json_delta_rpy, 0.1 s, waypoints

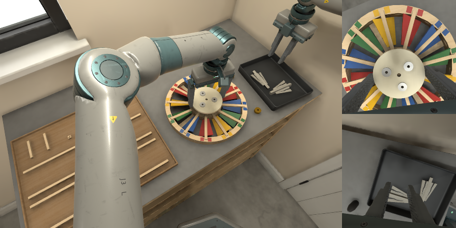R 718 -442 961, 0 0 -100, -95 -31 0, 40. L 632 -108 925, 0 0 -100, -3 100 0, 120. Base. Camera 248 128 1549, 50 -12 -86, -28 -96 -3

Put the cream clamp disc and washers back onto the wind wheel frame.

{"right": {"position": {"x": -0.1, "y": 0.0, "z": -0.5}, "rotation": {"roll": 0.1, "pitch": 0.2, "yaw": 0.6}}, "left": {"position": {"x": 0.0, "y": 0.0, "z": -16.0}, "grip": 0.86}, "base": {"forward": 0.0, "left": -0.4, "turn_left": 0.0}}
